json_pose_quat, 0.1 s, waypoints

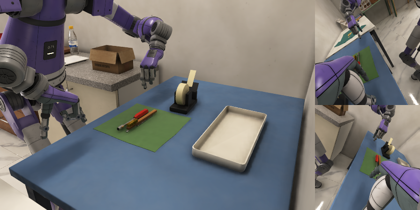R 321 -179 68, 0 0 -100, 16 99 0, 72, tips 15 -13 123, 15 105 123, 7 43 74, -10 40 66. L 316 227 72, 0 0 -100, -18 98 0, 24, tips 15 -19 124, 15 -74 125, 6 -44 74, -10 -40 66. Base. Camera 848 -525 396, -49 76 -42, 84 54 0
{"right": {"position": [0.321, -0.179, 0.068], "rotation": [0.000, 0.079, 0.997, 0.000], "gripper": 0.072, "thumb": [0.015, -0.013, 0.123], "index": [0.015, 0.105, 0.123], "middle": [0.007, 0.043, 0.074], "ring": [-0.010, 0.040, 0.066]}, "left": {"position": [0.316, 0.227, 0.072], "rotation": [0.000, -0.090, 0.996, 0.000], "gripper": 0.024, "thumb": [0.015, -0.019, 0.124], "index": [0.015, -0.074, 0.125], "middle": [0.006, -0.044, 0.074], "ring": [-0.010, -0.040, 0.066]}, "base": [0.000, 0.000, 0.000]}

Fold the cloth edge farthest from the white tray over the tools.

{"right": {"position": [0.328, -0.174, 0.070], "rotation": [-0.001, 0.085, 0.996, -0.001], "gripper": 0.063, "thumb": [0.015, -0.004, 0.125], "index": [0.015, 0.094, 0.125]}, "left": {"position": [0.321, 0.219, 0.073], "rotation": [0.000, -0.092, 0.996, 0.000], "thumb": [0.015, -0.020, 0.125]}}
